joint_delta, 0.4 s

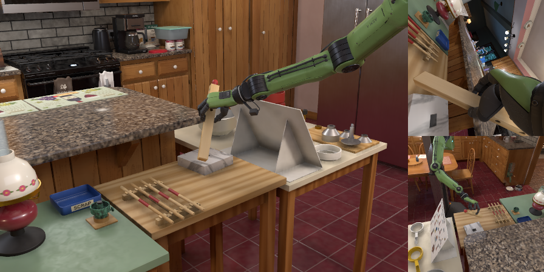R joints -1 54 58 -11 26, 459 -703 194, 20 -60 -77, 94 -11 33, 26, tips 15 25 124, 23 66 125, 5 66 125, -10 38 59. Torso joints 844. Base. Camera 821 654 602, -23 -92 -32, -97 25 -3

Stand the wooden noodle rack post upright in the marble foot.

R515519411713169486t503531488i498484494m500485493r500500500 B500500500
